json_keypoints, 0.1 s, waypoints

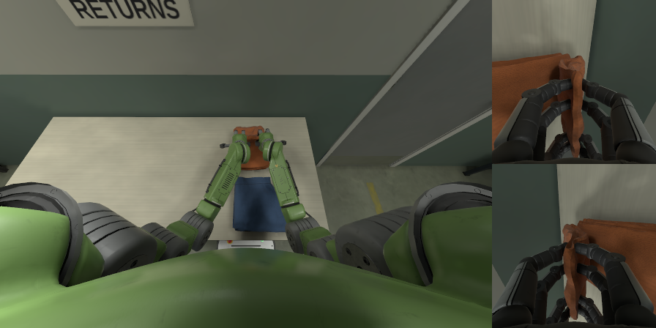R 614 -88 161, 75 7 -66, -66 -4 -75, 2, tips 18 -11 145, 18 6 142, -18 8 143, -18 -11 145. L 608 29 160, 75 1 -66, 66 4 75, 2, tips 18 11 144, 18 -7 142, -18 -8 143, -18 11 145. Base. Head 0 63. Camera 96 -1 871, 45 0 -89, 0 -100 0
{"right": {"points": [524.6, -96.3, 240.1, 621.7, -87.1, 169.3, 607.3, -88.0, 152.9], "thumb": [18.5, -11.5, 144.8], "index": [18.4, 6.4, 142.1], "middle": [-18.4, 8.0, 142.8], "ring": [-18.4, -11.3, 145.4]}, "left": {"points": [517.4, 27.9, 239.3, 614.9, 29.3, 168.6, 600.3, 28.4, 151.8], "thumb": [18.4, 11.3, 144.5], "index": [18.4, -7.0, 142.1], "middle": [-18.4, -8.1, 142.7], "ring": [-18.4, 11.0, 144.7]}, "base": [0.0, 0.0, 0.000], "head": [-0.001, 1.098]}

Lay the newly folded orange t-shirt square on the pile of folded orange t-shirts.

{"right": {"points": [512.1, -97.7, 230.2, 608.5, -88.5, 158.7, 595.4, -89.3, 143.7], "thumb": [18.9, 16.3, 128.2], "index": [18.4, -27.3, 119.0], "middle": [-18.4, -27.0, 118.4], "ring": [-18.4, 29.4, 116.9]}, "left": {"points": [503.7, 27.0, 229.6, 601.4, 27.9, 159.2, 588.4, 27.3, 144.0], "thumb": [18.5, -16.3, 127.9], "index": [18.4, 25.7, 119.9], "middle": [-18.4, 26.0, 119.4], "ring": [-18.4, -27.2, 118.4]}, "base": [0.1, -0.5, 0.000], "head": [-0.001, 1.093]}
